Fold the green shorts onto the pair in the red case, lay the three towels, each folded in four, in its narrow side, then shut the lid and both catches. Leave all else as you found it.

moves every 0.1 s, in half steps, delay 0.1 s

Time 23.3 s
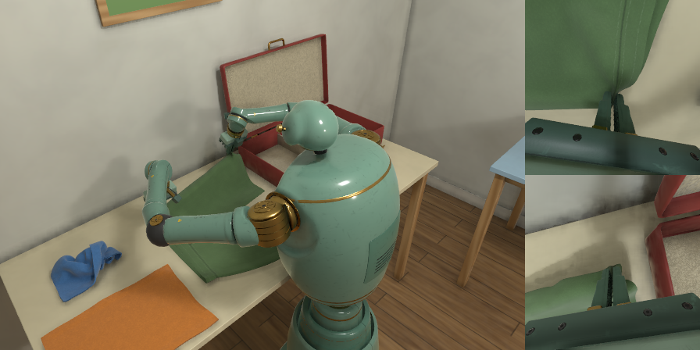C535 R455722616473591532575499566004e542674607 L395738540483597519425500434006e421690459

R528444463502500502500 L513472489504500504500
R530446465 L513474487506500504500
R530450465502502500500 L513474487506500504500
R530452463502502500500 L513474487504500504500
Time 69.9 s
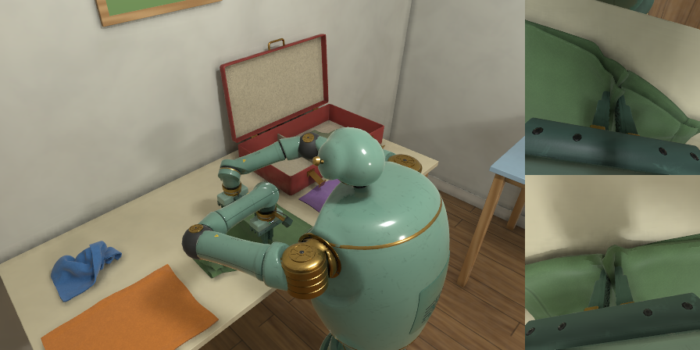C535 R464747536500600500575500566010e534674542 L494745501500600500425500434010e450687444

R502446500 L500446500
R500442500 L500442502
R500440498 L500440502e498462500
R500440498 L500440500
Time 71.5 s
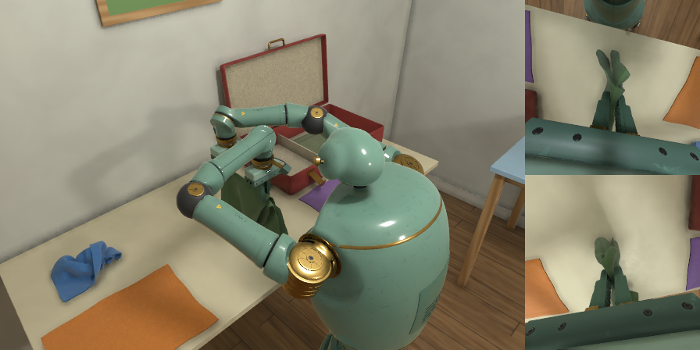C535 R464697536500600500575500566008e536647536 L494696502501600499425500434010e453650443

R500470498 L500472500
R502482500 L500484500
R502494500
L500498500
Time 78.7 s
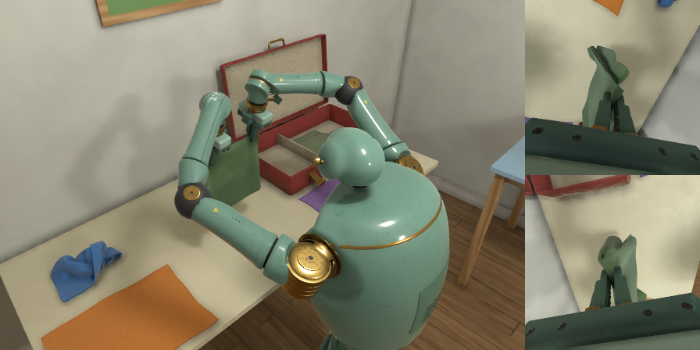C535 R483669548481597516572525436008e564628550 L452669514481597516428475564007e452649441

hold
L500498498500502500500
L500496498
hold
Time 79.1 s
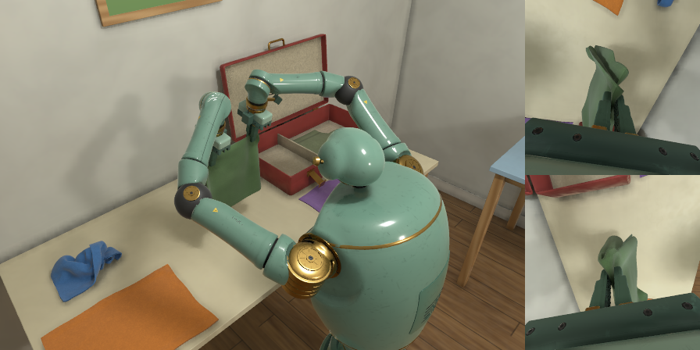C535 R483669548481597516572525436008e564628550 L452669514482597517428475565007e452649441

hold
hold
hold
hold
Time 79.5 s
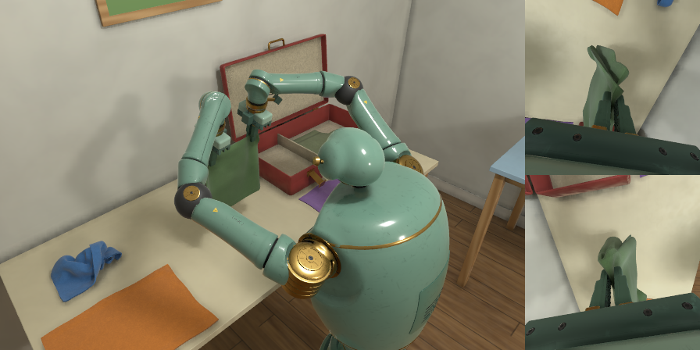C535 R483669548481597516572525436008e564628550 L452669514482597517428475565007e452649441

hold
hold
B501498500
B502492499
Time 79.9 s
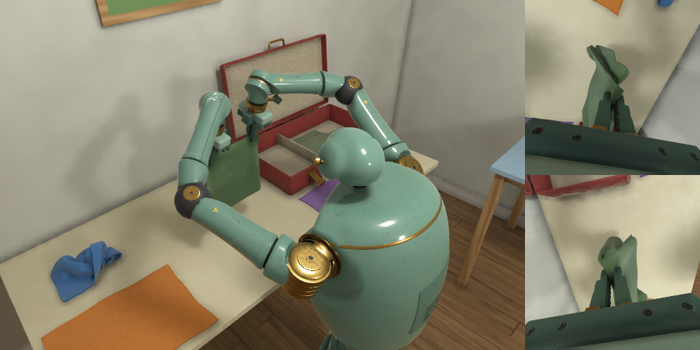C535 R483669548481597516572525436008e564628550 L452669514482597517428475565007e452649441

B503484498
B504476497
B506469496
B507462495
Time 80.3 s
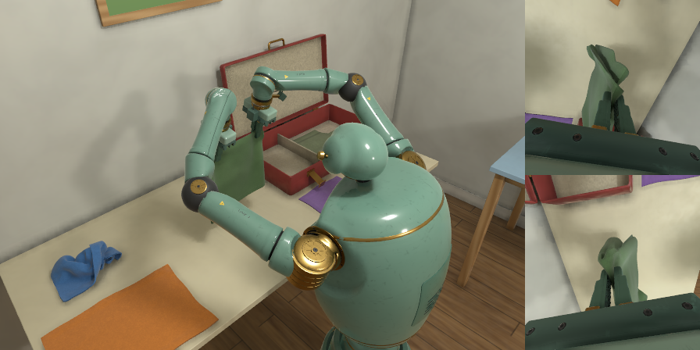C535 R488669556481597517572525435008e568628556 L457669522482597517429475565007e455649448

B508456494
B509450493
L504498502 B510444493
B511439492
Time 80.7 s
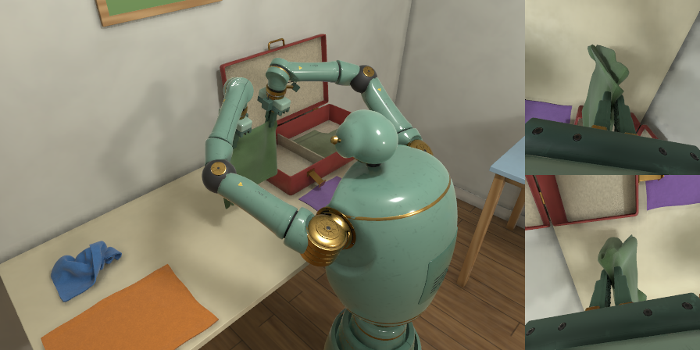C535 R501669575482597517571525434008e580628572 L470669542482597517430475567007e466649466

B512437491
B513433491
B513432492
B512432491
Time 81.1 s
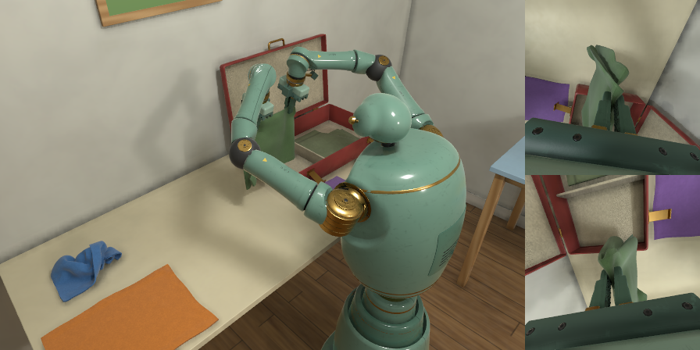C535 R520669602482597517569525432008e599628597 L488669570483597518432475569007e482649494

R500498496 B512432491
B512433491
B512435491
B512439492
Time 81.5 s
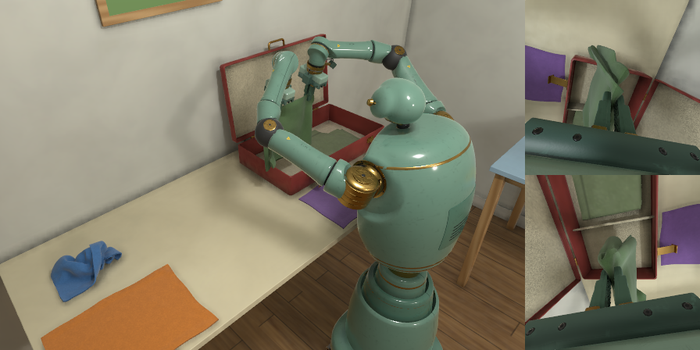C535 R541669629482597518567525430008e619628622 L508669598483597518434475571007e499649522

B511443493
B509447494
R502496498500502500500 B508453494
R502496498 B508459494
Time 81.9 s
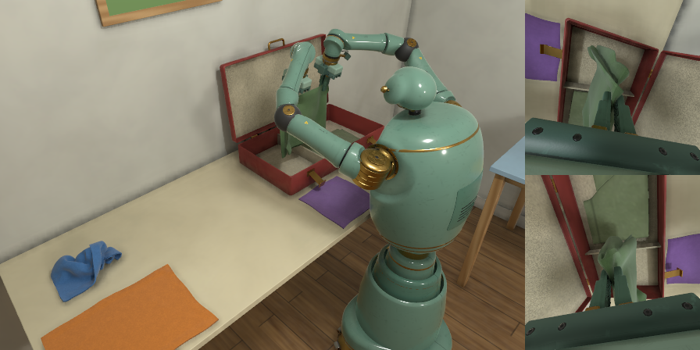C535 R558669652483597518565525428008e637628643 L525669621483597518435475572007e515649546

R498498496 B507466495
B505473497
B503481498
B502489498
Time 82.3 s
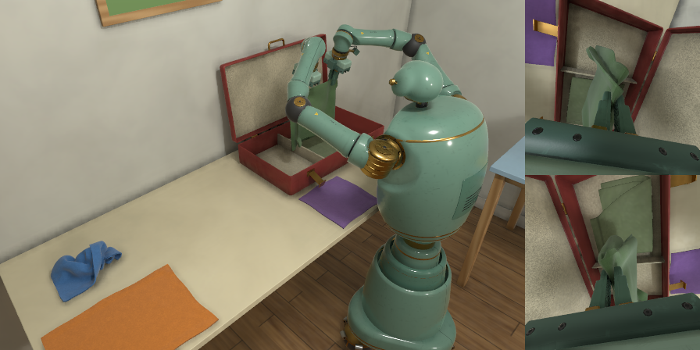C535 R568669664483597518564525427008e648628656 L535669634484597518436475573007e525649561

hold
B500499500
B500499500
B501498500
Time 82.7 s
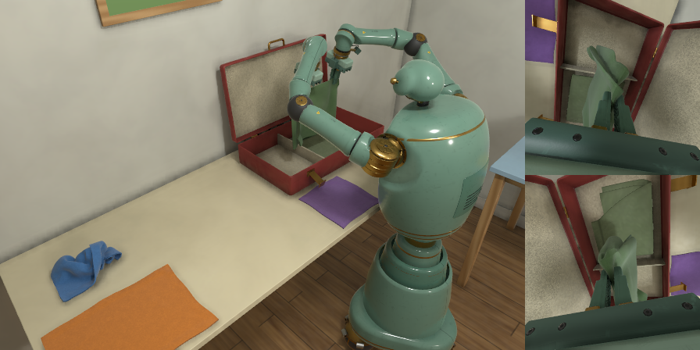C535 R570669665483597518564525427008e651628658 L536669635484597519436475573007e527649564

B501497500
B501496500
B501495499
B501495499
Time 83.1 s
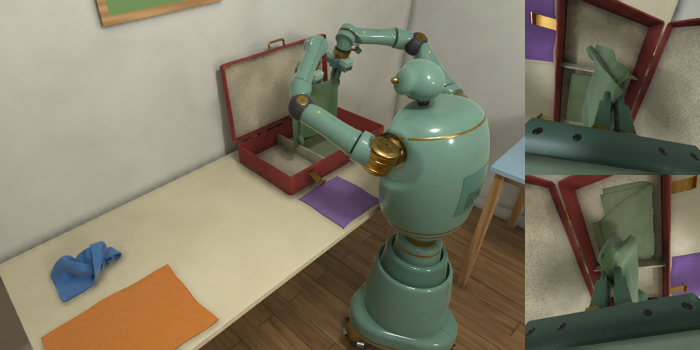C535 R571669667483597518564525427008e651628659 L537669637484597519436475573007e528649565

B501494499
B501493499
B501492499
B502491499
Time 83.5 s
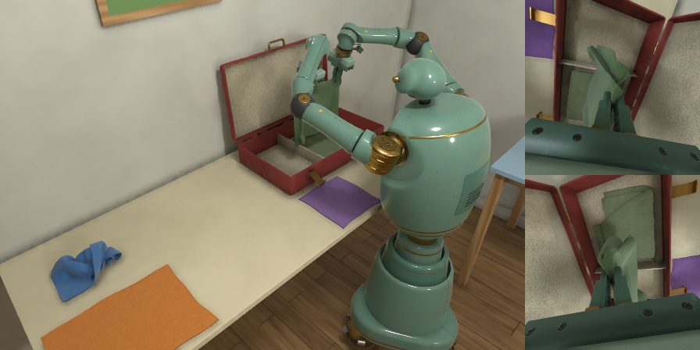C535 R573669670483597518563525427008e654628662 L539669640484597519436475573007e530649567

B502491499
B502491499
B502490499
B502490499
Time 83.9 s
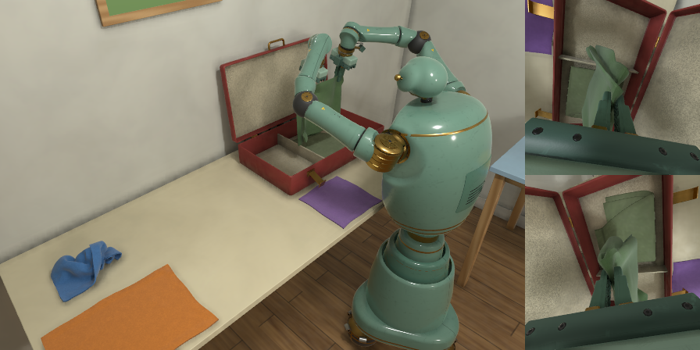C535 R576669673483597518563525427008e656628665 L542669643484597519437475573007e532649571

B502490498
B502490498
B502489499
B502489499
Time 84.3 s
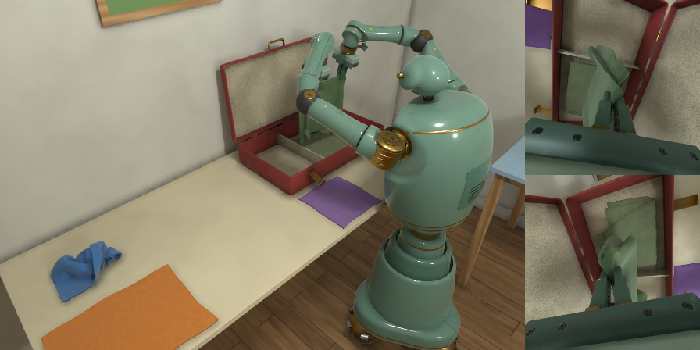C535 R579669677484597519563525426008e660628668 L545669648484597519437475574007e535649575

B502490499
B501490499
B501490498
B502491498
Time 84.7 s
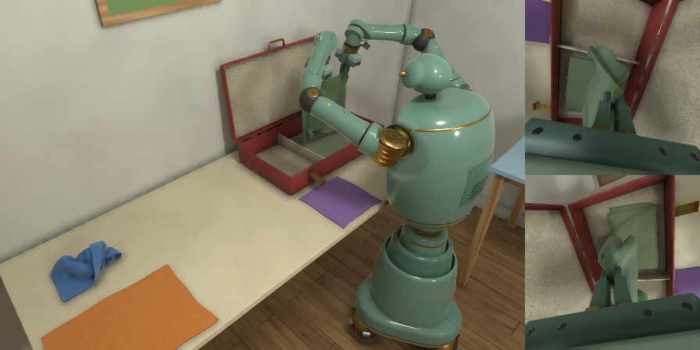C535 R583669681484597519563525426008e663628672 L548669651484597519437475574007e538649579

B502491499
B502491499
B502492499
B501493499
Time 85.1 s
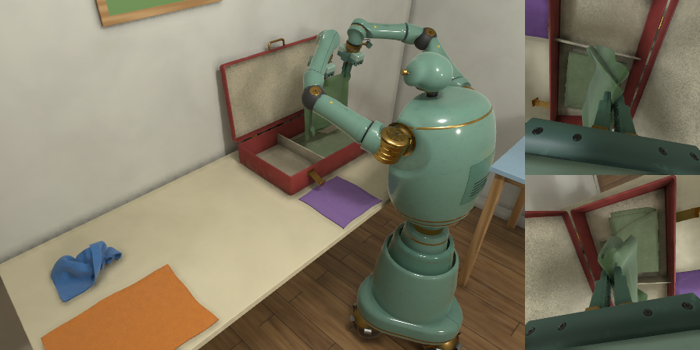C535 R586669685484597519562525426008e666628675 L551669655484597519438475574007e541649583

B501494499
B501494499
B501494500
B501495500
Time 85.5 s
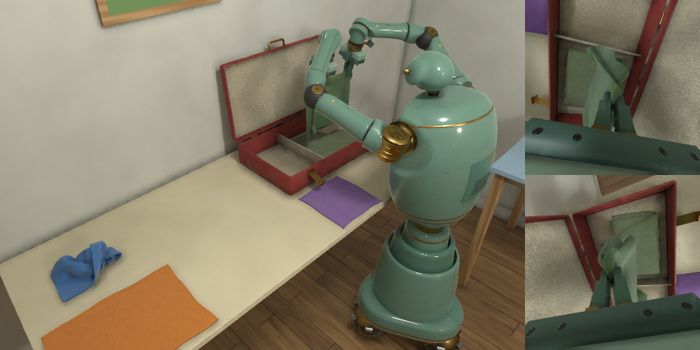C535 R588669687484597519562525426008e668628677 L553669658484597519438475574007e543649586

B501497499
B501498499
B500498500
hold
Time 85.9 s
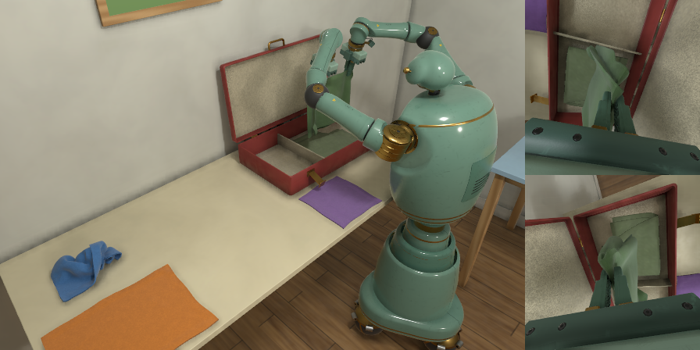C535 R589669688484597519562525426008e670628679 L554669659484597519438475574007e544649587

hold
hold
hold
hold
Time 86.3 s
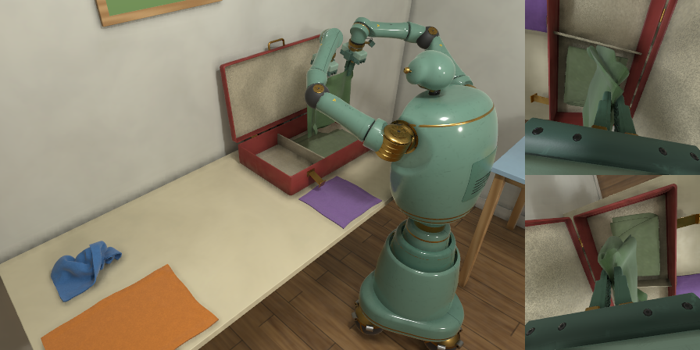C535 R589669688484597519562525426008e670628679 L554669659484597519438475574007e544649587

hold
hold
hold
hold
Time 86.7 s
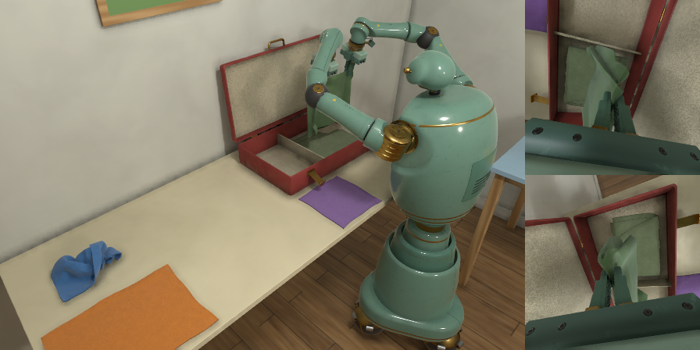C535 R589669688484597519562525426008e670628679 L555669659484597519438475574007e544649587

hold
hold
hold
hold
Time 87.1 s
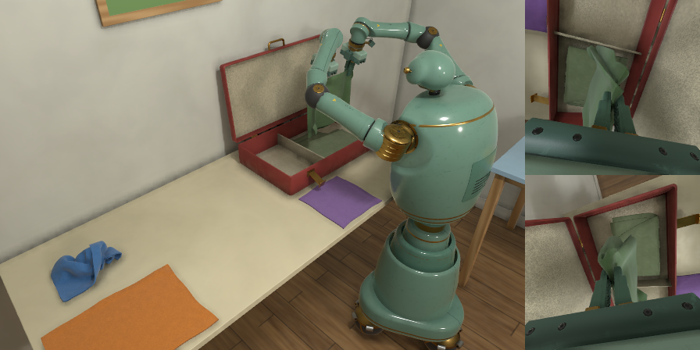C535 R589669688484597519562525426008e670628679 L555669659484597519438475574007e544649587

hold
hold
hold
hold
hold
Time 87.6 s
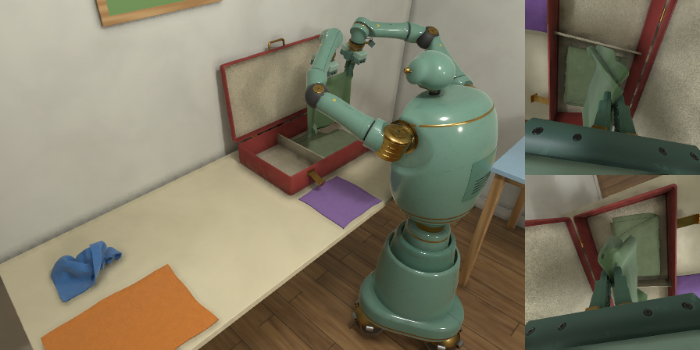C535 R589669688484597519562525426008e670628679 L555669659484597519438475574007e544649587

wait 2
R500498500 L500498500
R498500510 L498500508
R497500520502500502500 L495500518502500502500
R495500526504500502500 L495500526504500504500
R495500528504500502500 L495500528504500504500
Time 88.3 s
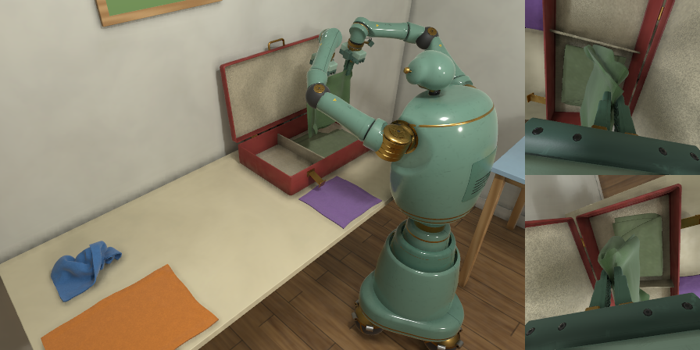C535 R588669691483597519562526426008e669629679 L554669662483597520438474574007e545650589

R493502528504500504500 L493502528504500504500
R493504530504500504500 L493504528504500504500
R492506532506500504500 L493506528504500504500
R492506532506500504500 L491506530506500504500
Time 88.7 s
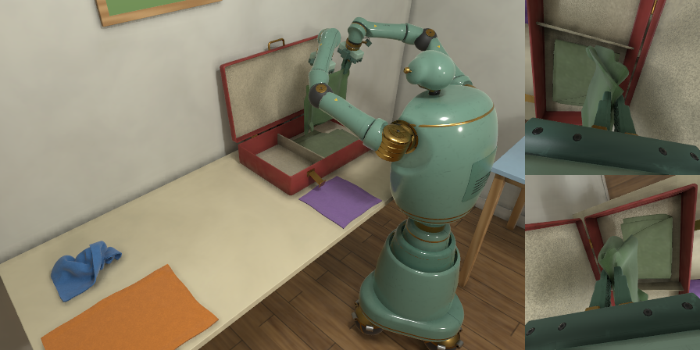C535 R586671698481596522561529427008e669631680 L552670668481596522438471573007e548652594

R493508530506500504500 L491508530506500504500
R491510530506500504500 L491510528506500504500
R489510529506500504500 L489512527506500506500
R489512527506500504500 L487514527506498506500
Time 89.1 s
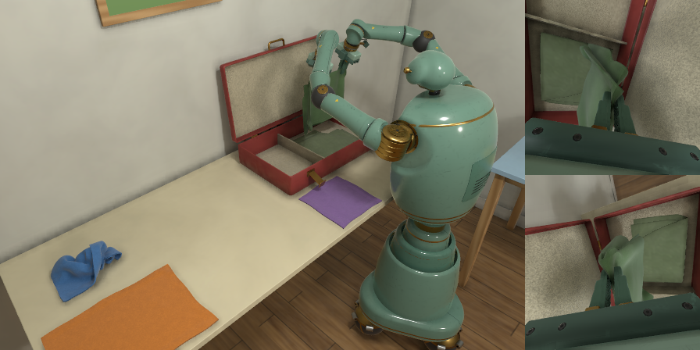C535 R584673705478594526561534428008e668633682 L550673675479594526439467572007e551655598

R489514525506500504500 L487514525506498506500
R489516523506498504500 L487514523506500506500
R487518521508498504500 L487518519508500506500
R487520519508500506500 L487522517508500506500
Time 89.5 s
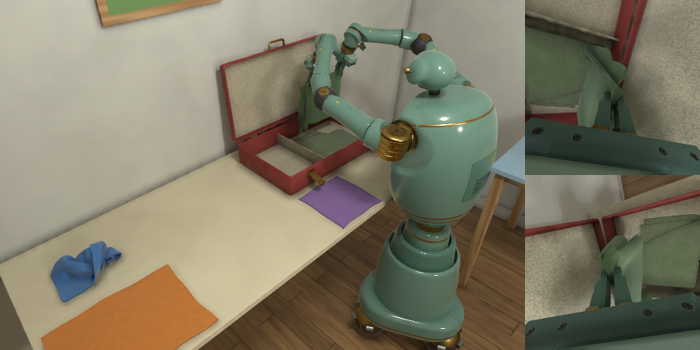C535 R581677711475592529560538430008e666636683 L546676681475592529440461570007e553658601

R485526515508500506500 L485528515508500506500
R487532515508500506500 L487530513508500506500
R487534515508502506500 L487534513508500506500
R487536515506502504500 L485536515506502506500
